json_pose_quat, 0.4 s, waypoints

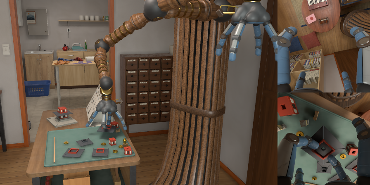R 439 -289 74, 0 0 -100, 81 59 0, 44, tips 0 -33 163, 116 0 177, 0 30 163, -127 0 172. L 472 564 607, 0 0 -100, 0 -100 0, 195, tips 0 110 179, 110 0 179, 0 -110 179, -110 0 179. Base. Camera 1467 984 721, -69 -67 -25, -70 72 1
{"right": {"position": [0.439, -0.289, 0.074], "rotation": [0.002, 0.454, 0.891, 0.000], "gripper": 0.044, "thumb": [0.000, -0.033, 0.163], "index": [0.116, 0.000, 0.177], "middle": [0.000, 0.030, 0.163], "ring": [-0.127, 0.000, 0.172]}, "left": {"position": [0.472, 0.564, 0.607], "rotation": [0.000, 1.000, 0.000, 0.000], "gripper": 0.195, "thumb": [0.000, 0.110, 0.179], "index": [0.110, 0.000, 0.179], "middle": [0.000, -0.110, 0.179], "ring": [-0.110, 0.000, 0.179]}, "base": [0.000, 0.000, 0.000]}

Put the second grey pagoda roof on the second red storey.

{"right": {"position": [0.453, -0.427, 0.107], "rotation": [0.002, 0.558, 0.830, -0.003], "gripper": 0.029, "thumb": [0.000, -0.028, 0.161], "index": [0.115, 0.000, 0.177], "middle": [0.000, 0.022, 0.159], "ring": [-0.129, 0.000, 0.171]}, "left": {"position": [0.472, 0.563, 0.607], "rotation": [0.000, 1.000, 0.000, -0.001]}}
